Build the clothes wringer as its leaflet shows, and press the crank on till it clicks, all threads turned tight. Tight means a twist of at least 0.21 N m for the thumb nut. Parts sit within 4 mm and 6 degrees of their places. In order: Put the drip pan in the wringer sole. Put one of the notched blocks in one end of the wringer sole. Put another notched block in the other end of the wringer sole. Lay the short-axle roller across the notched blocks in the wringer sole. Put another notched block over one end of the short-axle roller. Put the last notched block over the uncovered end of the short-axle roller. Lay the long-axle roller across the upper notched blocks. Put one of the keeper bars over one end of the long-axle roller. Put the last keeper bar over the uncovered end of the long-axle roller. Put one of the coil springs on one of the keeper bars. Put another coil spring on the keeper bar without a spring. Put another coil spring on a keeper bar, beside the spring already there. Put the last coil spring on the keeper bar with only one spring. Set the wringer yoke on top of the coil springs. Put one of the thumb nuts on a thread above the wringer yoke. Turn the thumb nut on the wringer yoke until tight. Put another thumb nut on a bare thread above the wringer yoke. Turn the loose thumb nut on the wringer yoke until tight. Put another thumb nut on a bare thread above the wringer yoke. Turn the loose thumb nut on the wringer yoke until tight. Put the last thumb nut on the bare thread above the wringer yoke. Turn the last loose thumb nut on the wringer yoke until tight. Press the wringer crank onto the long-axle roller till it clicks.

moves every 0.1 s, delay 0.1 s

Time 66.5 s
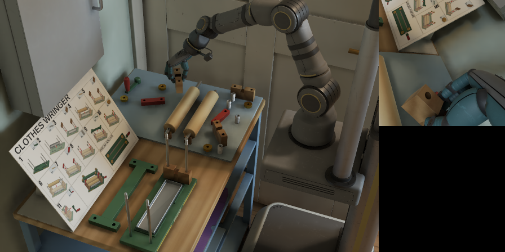C540 R487772637499600500401499486017t513521605i517550606m503551605e570692605

R505468415500480499500
R505468415500477500500
R504468415500474500500
R505468415499471500500
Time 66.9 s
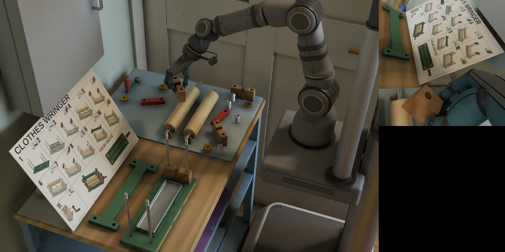C540 R489763611500600500406500466017t513521605i517550606m503551605e578687595

R505467416499468499500
R505468417499466499500
R504469418500463499500
R504473421500462500500
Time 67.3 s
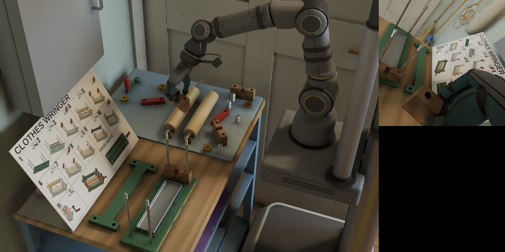C540 R490753585500600500422500437017t513521605i517550606m503551605e582686590

R504479428499464500500
R503486439499469500500
R502494455499476500500t501515496i500489496m501496499
R501500469499483500500
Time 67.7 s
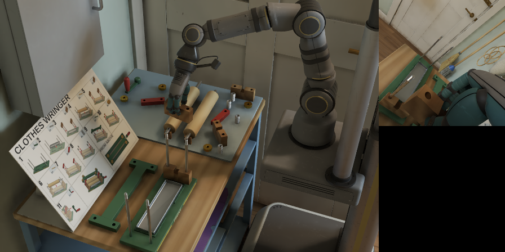C540 R491747563500600501450500413017t513521605i517550606m503551605e579686588

R501502483
R501501492499495500500
hold
hold
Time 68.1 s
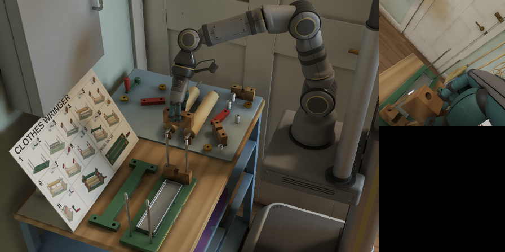C540 R491747557500600500460500408017t512521605i518550606m504552606e576687588

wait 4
R500500502
hold
hold
hold
R500499501
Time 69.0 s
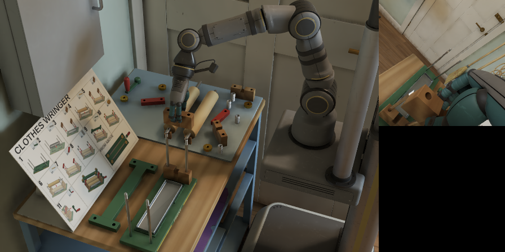C540 R491747557500600500461500408017t512521605i518550606m504552606e576687588

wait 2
B500503500
B500511500
B500524500
B500537500
B500549500
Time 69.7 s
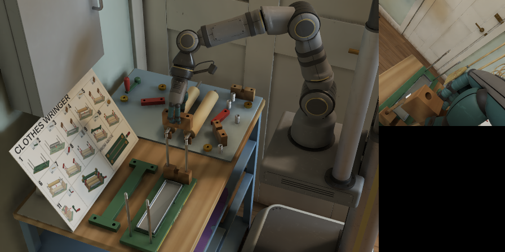C540 R490747554500600499461499408017t512521605i518550606m504552606e574687584

R499500499 B500558500
B500565500
B500569500
B500570500
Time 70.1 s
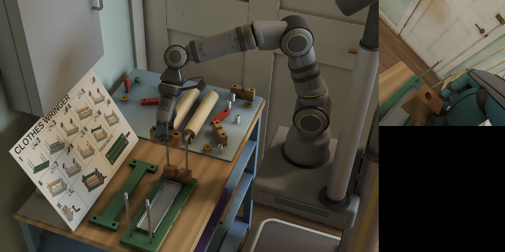C540 R481747533500600499461499408017t512521605i518550606m504552606e566687564

B500568500
B499564500
Rt502516496 B499557500
B500547500
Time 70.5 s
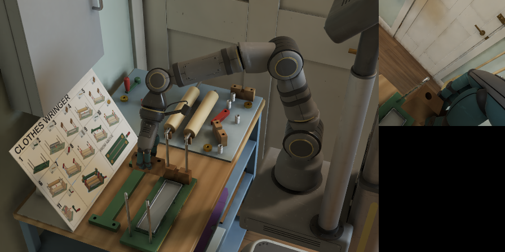C540 R471747508500600500461500408017t512521605i518550606m504552606e556687539

R501499502500500500500 B500536500
R500499503 B500523500
hold
hold
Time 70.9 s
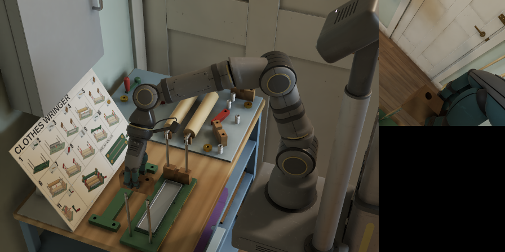C540 R465747493500600500461500408017t512521605i518550606m504552606e550687524

hold
hold
R499501499
R499505497499502500500
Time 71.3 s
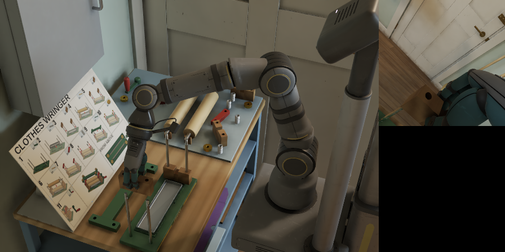C540 R465747493500600500461500408017t512521605i518550606m504552606e550687524

R499510493499504501500
R499511492
R499510495
R500511499t503516495
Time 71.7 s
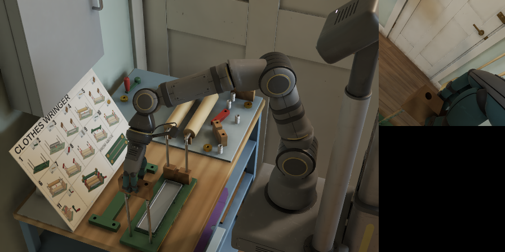C540 R465749491500600499458499409017t512521605i518550606m504552606e550687524

R500513501
R500511501
hold
hold
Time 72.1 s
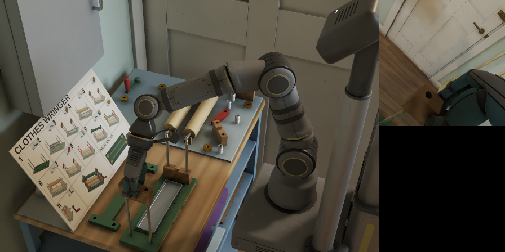C540 R465753491499600499458499409017t513521604i518550606m504552606e549688524

hold
hold
R500503501
R499506501
R499509501
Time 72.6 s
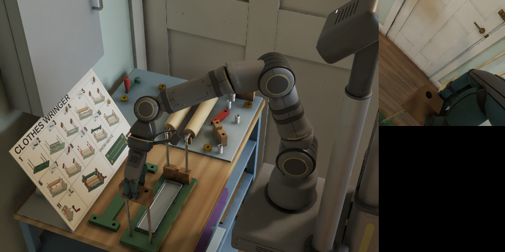C540 R465754491499600499458499409017t513521604i518550606m504552606e549688524

R500510501
R500508501
hold
hold
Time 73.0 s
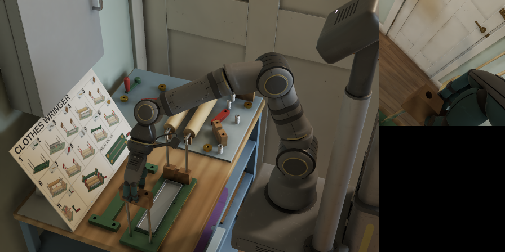C540 R465757491499600499458499409017t513521604i518550606m504552606e548688524

hold
hold
R500506501
R500514501
R500529501
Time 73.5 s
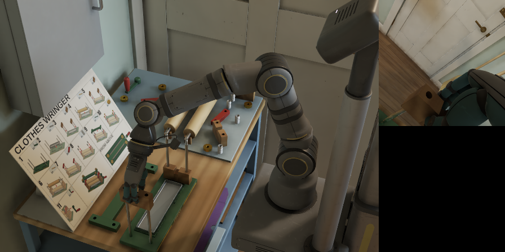C540 R465758491499600499458499409017t513521604i518550606m504552606e548688524

R500542500
R500554500499499501500
R500560500
R501562501
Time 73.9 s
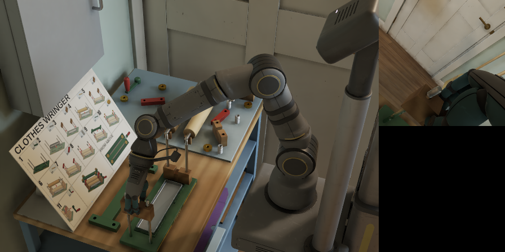C540 R465771491499600499458498409017t513521604i518550606m504551606e544690525

R501561501499499501500
R501554501
R501545501
R501531501
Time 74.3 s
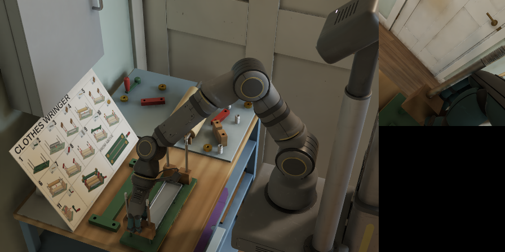C540 R465789491498600498459497409017t513521604i518550606m504551606e535694529

R500519501
hold
R500503500
hold
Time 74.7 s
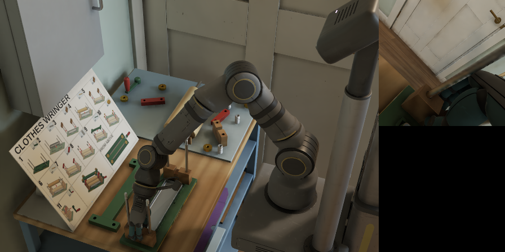C540 R465795491498600498459497409017t513521604i518550606m504551606e531698531

hold
Rt501508498i500495498m500498499
R500499500500499500500t501500500i500500501m500499500
R500496500t500499500i500501500m500501500
R500492501t500499500i500501500m500502500
R500483501t500498500i500502499m500503500
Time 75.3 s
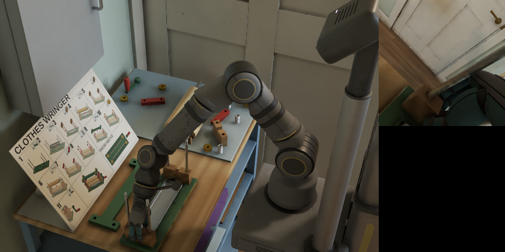C540 R465795491498600498460497409020t513519604i518552607m504552606e531698531

R500475501t500498500i500503500m500503500
R500467501t500493500i500512499m500510500
R500460501t500489500i500516499m500514499
R501453503500501500500t500488500i500516499m500515499
